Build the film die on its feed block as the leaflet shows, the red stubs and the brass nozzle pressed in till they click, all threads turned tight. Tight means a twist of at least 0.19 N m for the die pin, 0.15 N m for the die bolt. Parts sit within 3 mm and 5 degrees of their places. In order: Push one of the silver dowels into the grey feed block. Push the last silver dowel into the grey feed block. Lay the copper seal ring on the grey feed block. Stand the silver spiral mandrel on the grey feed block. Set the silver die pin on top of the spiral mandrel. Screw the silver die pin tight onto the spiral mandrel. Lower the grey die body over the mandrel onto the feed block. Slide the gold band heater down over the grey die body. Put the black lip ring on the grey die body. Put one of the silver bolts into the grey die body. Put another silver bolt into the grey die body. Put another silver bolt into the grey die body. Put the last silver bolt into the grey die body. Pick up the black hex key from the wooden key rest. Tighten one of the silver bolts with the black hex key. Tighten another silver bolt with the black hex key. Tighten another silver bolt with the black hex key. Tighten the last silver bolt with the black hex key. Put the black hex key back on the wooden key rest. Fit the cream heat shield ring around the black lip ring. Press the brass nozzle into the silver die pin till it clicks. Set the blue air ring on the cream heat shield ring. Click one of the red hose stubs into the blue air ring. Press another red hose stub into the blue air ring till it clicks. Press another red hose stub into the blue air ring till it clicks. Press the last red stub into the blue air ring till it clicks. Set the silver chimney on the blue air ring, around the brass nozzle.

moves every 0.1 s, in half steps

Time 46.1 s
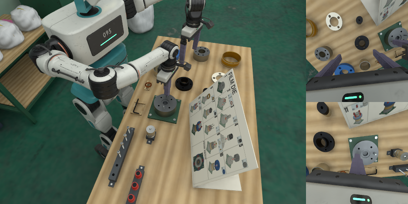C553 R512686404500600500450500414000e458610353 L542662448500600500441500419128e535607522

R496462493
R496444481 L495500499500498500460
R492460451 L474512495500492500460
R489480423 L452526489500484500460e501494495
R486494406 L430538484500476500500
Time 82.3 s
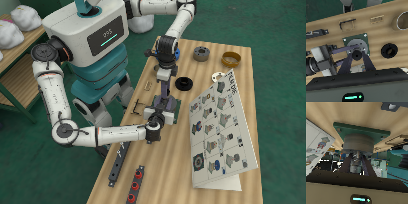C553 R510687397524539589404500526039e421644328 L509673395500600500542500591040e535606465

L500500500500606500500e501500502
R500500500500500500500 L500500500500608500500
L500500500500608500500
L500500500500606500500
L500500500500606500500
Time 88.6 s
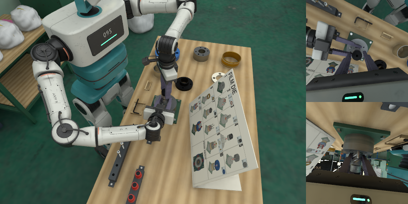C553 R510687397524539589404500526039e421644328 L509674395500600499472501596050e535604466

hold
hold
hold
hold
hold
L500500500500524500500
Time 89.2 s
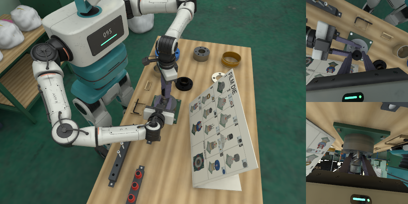C553 R510687397524539589404500526039e421644328 L509674395500600499472501596040e535604466

L500500500502566499495
L500500500502596499500
L500500500500606500500
L500500500500608500500
L500500500500606500500
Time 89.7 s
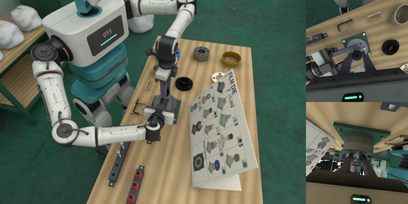C553 R510687397525539589404500527039e421644328 L509674395500600500543500590040e535606466

L500500500500606500500
L500500500500606500500
L500500500500606500500
L500500500500606500500
L500500500500608500500
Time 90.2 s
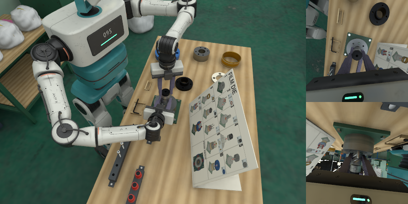C553 R510687397525539589404500527039e421644328 L509674395500600500600500503040e536609465

L500500500500608500500
L500500500500606500500
L500500500499606498500
L500500500499606498500
L500500500500606500500e500500500
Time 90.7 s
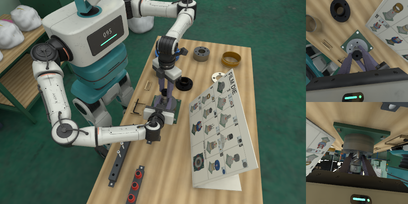C553 R510687397525539589404501526039e421644328 L509674395500600500557500418040e536611465

L500500500500608500500
L500500500500608500500
L500500500500606500500
L500500500500606500500
L500500500500606500500
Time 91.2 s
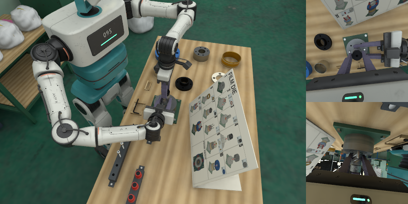C553 R510687397525539589404500526039e421644328 L509674395500600501461500408040e536612465

L500500500500606500500
L500500500498608501500
L500500500498608501500
L500500500500606500500
L500500500500606500500
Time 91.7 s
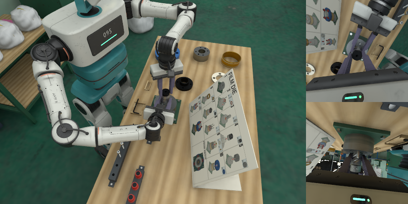C553 R510687397524539589404500526039e421644328 L509674395500600500401500483040e536614465

L500500500500582500500
L500500500500540500500
hold
hold
L500500500500500500510
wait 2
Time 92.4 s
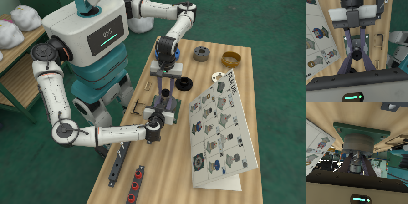C553 R510687397524539589404500526039e421644328 L509674395500600500402500520040e536614464

hold
hold
hold
L500500500500492500500
L500500500500456500500e500494500
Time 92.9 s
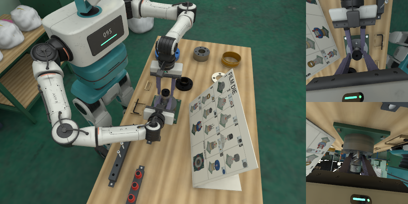C553 R510687397524539589404500526039e421644328 L509674395500600500402500518050e536614464

L500500500500416500500
L500500500500398500500
L500500500500396500500
L500500500500394500500
L498500501498394501500
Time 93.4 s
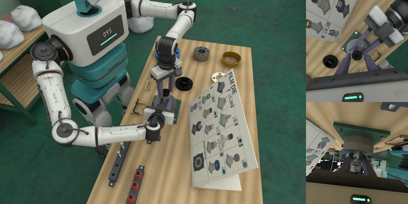C553 R510687397524539589404500526039e421644328 L509674395500600500424501435050e536613464

L500500500498394501500e500488504
L500500500500394500500
L500498500500394500500
L500498500500394500500
L500500500500394500500
